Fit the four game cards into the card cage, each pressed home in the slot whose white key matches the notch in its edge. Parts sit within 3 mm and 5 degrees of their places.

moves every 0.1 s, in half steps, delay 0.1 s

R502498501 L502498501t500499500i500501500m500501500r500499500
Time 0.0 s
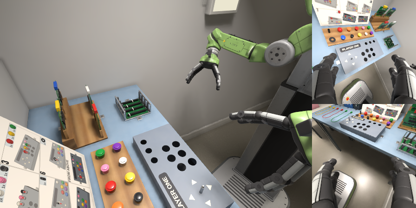C537 R560596428470566431409503542126t518426647i518574647m482574647r482426647e624549410 L553567307439572532499458591126t518574647i518426647m482426647r482574647e655542325

R503502497502498501500 L503504503496502499500t500494500i500506500m500506500r500494500
R508510490504494500500 L504510510492508499500t500488500i500512500m500512500r500488500
R516524476511488500500 L506524522484518498500t500489500i500511500m500511500r500489500
R526540463517482500500 L508538533474528494500t500488503i500518504m500518504r500482504
R533554455522476500500 L512548541465536490500t500504500i500501500m500501500r500499500
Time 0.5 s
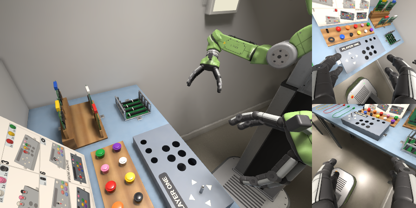C537 R562599425474569433407501537126t518426647i518574647m482574647r482426647e626550408 L554571310443576531506466594107t518562647i518438647m482438647r482562647e655542326

R538560453523472501500 L515550545461542491500t500503499i500499499m500499499r500501499
R536554458522474500500 L516548545461546491500t500502498
R530542467517478500500 L517544543461546489500t500493500i500508500m500508500r500492500
R522528478511484500500 L517538539461546489500t500474501i500536499m500536499r500464499
R513518488506490500500 L517532537461548489500t500500499i500498499m500498499r500502499
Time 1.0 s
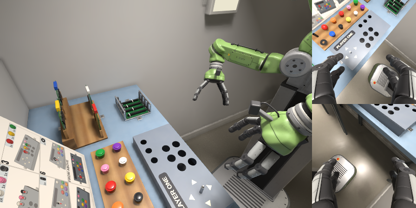C537 R570613415488581442401496516126t518426647i518574647m482574647r482426647e637556403 L558584320460589521540496591097t518558647i518445648m482445648r482554648e654545331

R506508496 L519528533461548489500t500508499
R503502499502498501500 L518524531464548488500
L517518528464548488500i500491499m500491499r500509499
L517512528464548488500
L517506526465548486500
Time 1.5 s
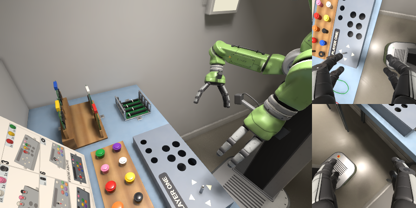C537 R571614414490582444401496512126t518426647i518574647m482574647r482426647e639556402 L562591327474597504575517563104t518561647i518440647m482440647r482560647e653547336

L516502524465548486500
L514496523465548486500
L514492523465548484500
L513486522465548484500
L511482522466546482500
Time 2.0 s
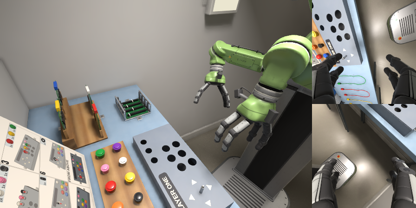C537 R571614414490582444401496512126t518426647i518574647m482574647r482426647e639556402 L566590333484597482596520519105t518561647i518439647m482439647r482561647e652547342

L511476522466544482500
L509470521468544483500e493502523
L508470518472538484500e496502520
L507474516477530487500e497500518
L506478511482522491500e499496514
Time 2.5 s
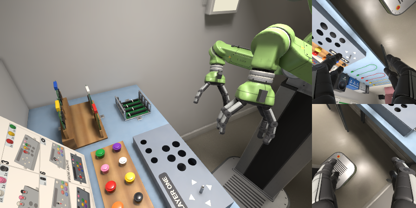C537 R571614414490582444401496512126t518426647i518574647m482574647r482426647e639557402 L568584337486591461597506478105t518561647i518439647m482439647r482561647e650548347

L505486509488514493500e501498509
L503492503493506497500e500498506
L502496501498502499500e499500502
Le502500501
hold
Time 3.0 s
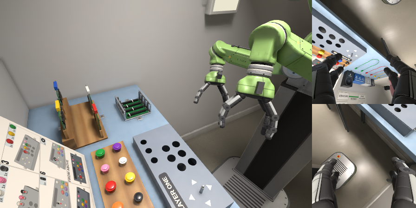C537 R571614414490582444401496512126t518426647i518574647m482574647r482426647e639557402 L569581338485588455595500469105t518561647i518439647m482439647r482561647e650547349

hold
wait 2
R504498500 L504500500
hold
L504498500
hold
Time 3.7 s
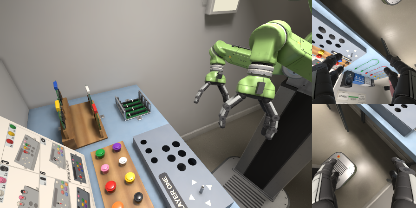C537 R571614414490582444401496512126t518426647i518574647m482574647r482426647e639557402 L569581338485588455595500469105t518561647i518439647m482439647r482561647e650547349

hold
B501500499
B505498493
B512495483
B522491470
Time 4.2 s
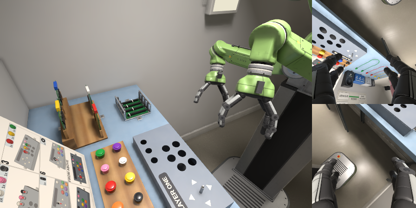C537 R571614414489582444401496513126t518426647i518574647m482574647r482426647e638557402 L568581339485588456595500468105t518561647i518439647m482439647r482561647e649547349

B531488458
B538484447
B544481438
B550478430
B554476423
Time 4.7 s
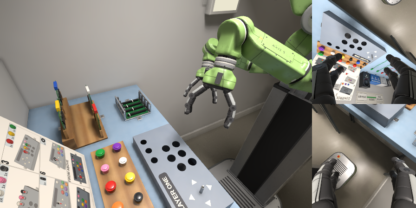C537 R557614425479582447405496530126t518426647i518574647m482574647r482426647e624557402 L541581352477588459588500452105t518561647i518439647m482439647r482561647e626547347

B556474419
B558474417
B558474417
B557474419
B555475422
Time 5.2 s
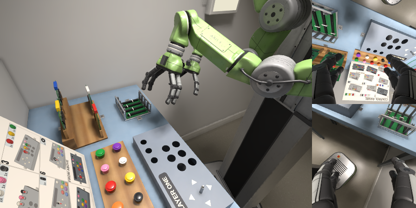C537 R540614449465582455418496556126t518426647i518574647m482574647r482426647e597557407 L503581383467588467570500429105t518561647i518439647m482439647r482561647e584547354

B551478428
B546480435
B540483444
B533486454
B524490465
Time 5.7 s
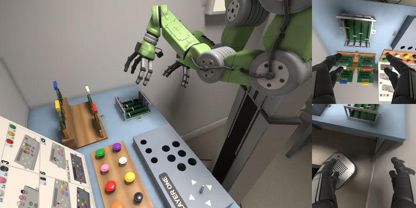C537 R530614472456582464433496574126t518426647i518574647m482574647r482426647e576557418 L479581416460588476552500415105t518561647i518439647m482439647r482561647e550547370

B516494477
B507497489
hold
hold
hold
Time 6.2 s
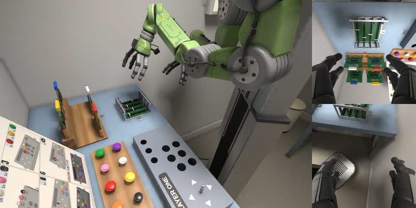C537 R530614477453582467437496578126t518426647i518574647m482574647r482426647e570556422 L476581425459588478547500412105t518561647i518439647m482439647r482561647e542547376

hold
hold
hold
hold
hold
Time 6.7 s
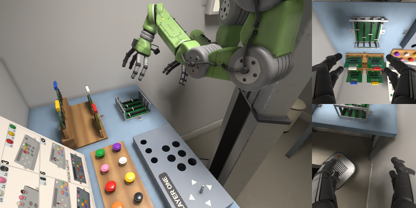C537 R530614477453582467437496578126t518426647i518574647m482574647r482426647e571557422 L475581425459588478547500412105t518561647i518439647m482439647r482561647e541547376

hold
L497496497500506500500t500494500i500505500m500505500r500495500
L487494495501512503500t500489500i500510500m500510500r500490500
L471496491500524504500t500488500i500512500m500512500r500488500
L460500488500534504500i500512500m500512500r500488500
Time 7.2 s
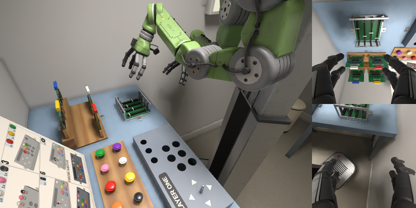C537 R530614477453582467437496578126t518426647i518574647m482574647r482426647e570557422 L474580424457588481542501409090t518553647i518446647m482446647r482554647e541547375

L449504486501544507500t500496500i500512500m500512500r500488500
L443506486501548507500t500497500i500512500m500512500r500488500
L442510483501552509500t500495500i500512500m500512500r500488500
L441508485501552509500t500492500i500512500m500512500r500488500
L441512485501552509500t500491500i500512500m500512500r500488500
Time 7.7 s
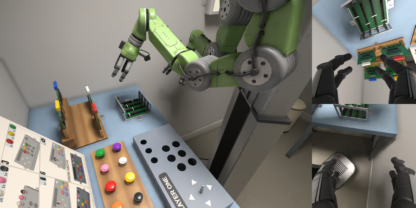C537 R530614477453582467437496578126t518426647i518574647m482574647r482426647e570557422 L459582422448586501503502400064t518544647i518464647m482464647r482536647e541554369

L441512485501552509500t500489500i500512500m500512500r500488500
L442514483501552509500t500488500i500505500m500505500r500495500
L441512485501552507500t500488500i500505500m500505500r500495500
L441514485501552507500t500497499
L443516486501552507500t500489496i500520494m500520494r500480494
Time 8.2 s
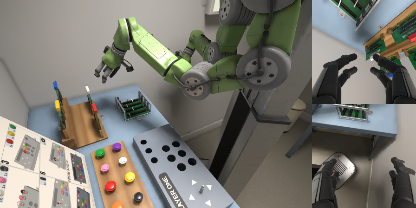C537 R530614477453582467437496578126t518426647i518574647m482574647r482426647e570557422 L444585419449582525458502409034t518527647i518476647m482476647r482524647e537558364

L443516486501552509500t500497500i500502500m500502500r500498500
L443516486501552509500t500497501
L446516485501548509500t500498500i500501500m500501500r500500501
L451514487501544507500t500499501i500497501m500497501r500504501
L461514489502536505500
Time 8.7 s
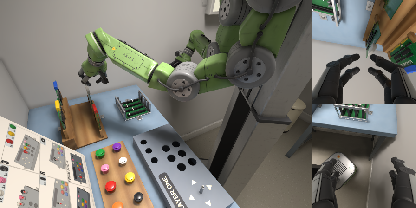C537 R530614477453582467437496578126t518426647i518574647m482574647r482426647e570557422 L429590417460579546423499436021t518521646i518483646m482483646r482517646e526557362

L469512492500530504500t500500501
L480512496500520504500
L487508499501512503500m500499500
Li500499500m500499500
hold
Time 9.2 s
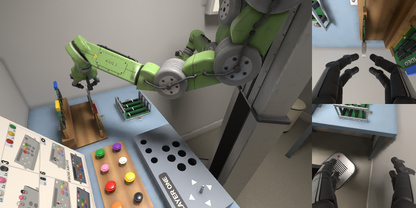C537 R530614477453582467437496578126t518426647i518574647m482574647r482426647e570557422 L422593416468577555412498452025t518521647i518480647m482480647r482521647e516555361

L503498499499500502500
hold
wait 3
L502496501
hold
hold
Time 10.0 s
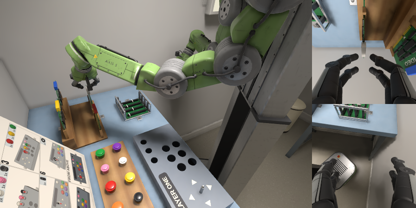C537 R530614477453582467437496578126t518426647i518574647m482574647r482426647e570557422 L422593416468577555412497452026t518521647i518479647m482479647r482521647e516555361

hold
L499510504
L497520507t500499500i500501500m500501500r500499500
L499524508t500495498i500507498m500507498r500493498
L499522508t500497500i500502500m500502500r500498500
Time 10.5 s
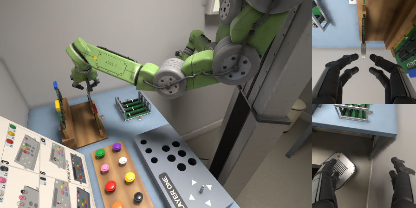C537 R530614477453582467437496578126t518426647i518574647m482574647r482426647e570557422 L422596417468577555412497452025t518520647i518480647m482480647r482521647e516555362

L500516506498500499500t500495498i500507498m500507498r500493498
L500510504t500484494i500522491m500522491r500478491
L501504503500500500500t500498499i500503499m500503499r500497499
Lt500493498i500510496m500509497r500491497
Lt500495498i500508497m500503499r500497499
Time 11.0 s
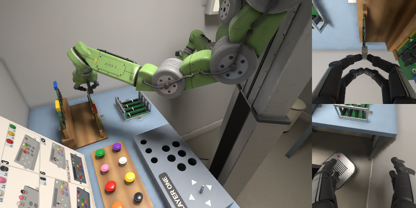C537 R530614477453582467437496578126t518426647i518574647m482574647r482426647e570557422 L421599419468578554412497452009t518513645i518488644m482492643r482508643e515555362

Lt500491497i500512495m500508497r500492497
Lt500479489i500529483m500524485r500476485
Lt500467477i500544465m500538468r500462468
Lt500465475i500546460m500540464r500460464
Lt500464474i500547459m500541464r500459464
L503494499t500465475
L503486499
L503474499
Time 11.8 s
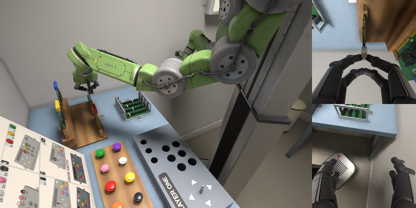C537 R530614477453582467437496578126t518426647i518574647m482574647r482426647e570557422 L421599419468578554412497452004t518510644i518490644m482496641r482505641e515555362

L503466499
L503460499
L502456501
L502458501
L502466501
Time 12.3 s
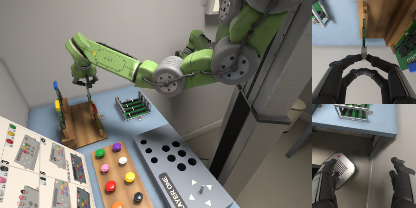C537 R530614477453582467437496578126t518426647i518574647m482574647r482426647e570557422 L422591419468578554412497452004t518510644i518490644m482496641r482505641e515553362

L503480499
hold
hold
hold
L509494499500494500500
L518488499500488500500
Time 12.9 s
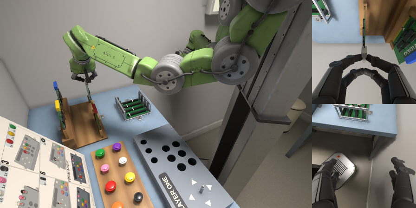C537 R530614477453582467437496578126t518426647i518574647m482574647r482426647e570557422 L422587419468578554412497452004t518510644i518490644m482496641r482505641e514552363

L534484496500476500500
L546484493500464500500
L559486491501456498500
L564488491503450499500
L566490490502448501500
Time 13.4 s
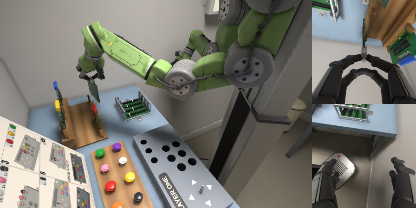C537 R530614477453582467437496578126t518426647i518574647m482574647r482426647e570557422 L430584417457578545426498433004t518510644i518490644m482496641r482505641e526556362

L566492490500448500500
L566492492500448500500
L566492492501448498500
L566494490501448498500
L566498490501448498500
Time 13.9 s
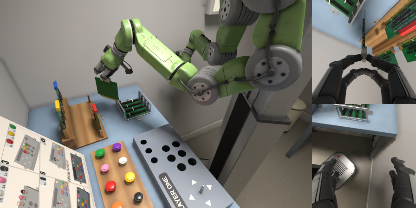C537 R530614477453582467437496578126t518426647i518574647m482574647r482426647e570557422 L446581414441577522464498407004t518510644i518490644m482496641r482505641e543559359

L568500491500448500500
L566500490500448500500
L566504490499446497500
L566508490499446497500
L564510491501450498500e504494512
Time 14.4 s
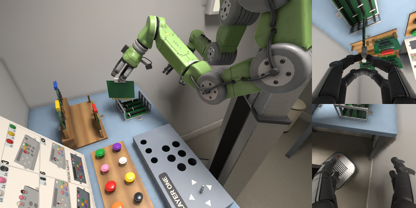C537 R530614477453582467437496578126t518426647i518574647m482574647r482426647e570557422 L463581410437578494509499400004t518510644i518490644m482496641r482505641e550558359

L558514491500456500500e501498513
L548518493498462499500
L539522494499470497500
L526524495501480498500
L514522497501490498500
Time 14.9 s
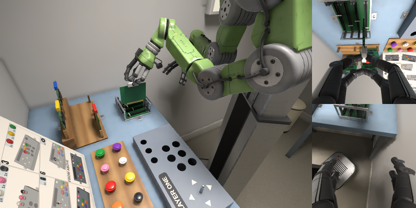C537 R530614477453582467437496578126t518426647i518574647m482574647r482426647e570557422 L476585407443577472544500410004t518510644i518490644m482496641r482505641e550557362

L505514498
hold
hold
hold
L503502499
L502506501502502501500
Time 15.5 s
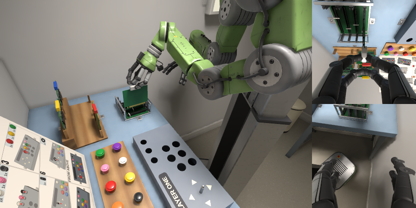C537 R530614477453582467437496578126t518426647i518574647m482574647r482426647e570557422 L478588407445578469548499412004t518510644i518490644m482496641r482505641e551557362

L502510501
L501512498
L501514498
L501514498
L502508501
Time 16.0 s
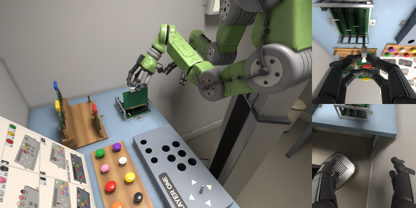C537 R530614477453582467437496578126t518426647i518574647m482574647r482426647e570557422 L478591407445578470547500412004t518510644i518490644m482496641r482505641e551558361

hold
hold
hold
L501510498
L501520498
L501528498
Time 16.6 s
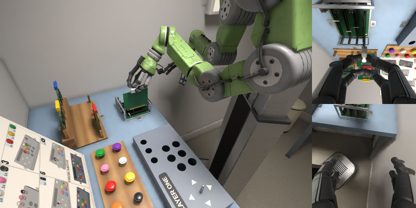C537 R530614477453582467437496578126t518426647i518574647m482574647r482426647e570557422 L478593407445578471547500412004t518510644i518490644m482496641r482505641e551558361

L503528499
L503526499
L503524499
L500522500
L500522500
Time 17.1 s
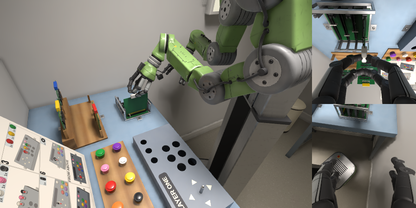C537 R530614477453582467437496578126t518426647i518574647m482574647r482426647e570557422 L478600407445578470547500412004t518510644i518490644m482496641r482505641e552560360

L503526499
L501532498
L501536498
L501540498
hold
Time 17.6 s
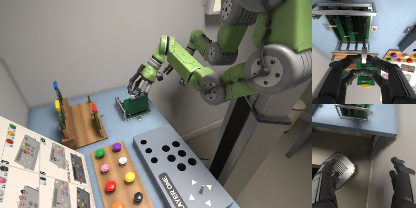C537 R531614476453582467437496578126t518426647i518574647m482574647r482426647e570557422 L478601407444578471548501412004t517510643i518490643m482496641r482505641e552560360

Li500547461
L501528498
L501516498
L500506500
L500498500
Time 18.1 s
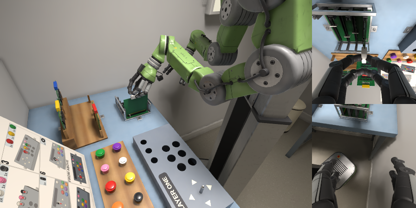C537 R530614477453582467437496578126t518426647i518574647m482574647r482426647e570557422 L478601407445578471547501412004t517510643i518490643m482496641r482505641e552560360

L500496500
L502494501
hold
hold
Lt500472483i500539473m500533476r500467476
Lt500490496i500516494m500513494r500487494
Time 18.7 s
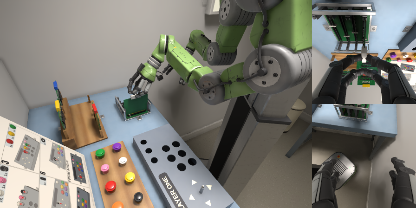C537 R530614477453582467437496578126t518426647i518574647m482574647r482426647e570557422 L478600407445578470547500412005t518510643i518489644m482496641r482505641e552560360

Lt500501500i500500501m500501500r500500501
Li500499500m500499500r500501500
L501498498t500501499i500499499m500499499r500501499
hold
L499498497t500499499
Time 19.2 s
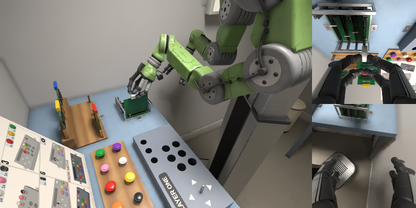C537 R530614477453582467437496578126t518426647i518574647m482574647r482426647e570557422 L478600407445578471547500412010t518514644i518487645m482493642r482507642e552560360

L496488494500502500500
L489476489500508500500t500501500i500498500m500499500r500501500
L473464476500522500500t500502500m500498500
L454458464500534500500t500504501i500495501m500492502r500508502
L439458452499544502500t500505502i500495502m500490504r500510504
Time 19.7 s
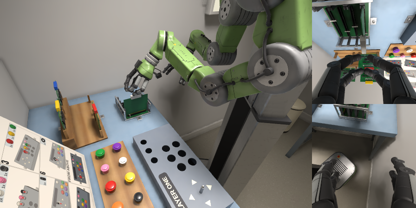C537 R530614477453582467437496578126t518426647i518574647m482574647r482426647e570557422 L474594405442578476538500407013t518515644i518485644m482491642r482508642e552560358

L433462447499550502500i500495502m500490504r500510504
L432466445499552502500t500503501
L429470446499554502500t500502501i500498501m500496501r500504501
L430474448499554502500
L428476448499552502500i500499500
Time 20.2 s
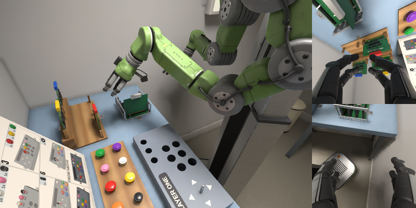C537 R530614477453582467437496578126t518426647i518574647m482574647r482426647e570557422 L456585393438578504495500400024t518520646i518480647m482480646r482520646e556561351

L428476448499552504500
L428480448499554504500
L430482448499554502500
L430482448499552502500
L430484448499552502500
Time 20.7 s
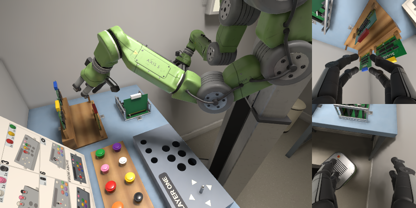C537 R530614477453582467437496578126t518426647i518574647m482574647r482426647e570557422 L437580381445577532451500413025t518520646i518479646m482480646r482521646e545560351

L429486450499552502500
L433488452499550502500
L439492458499544502500
L451498467499536502500
L462500476499528502500
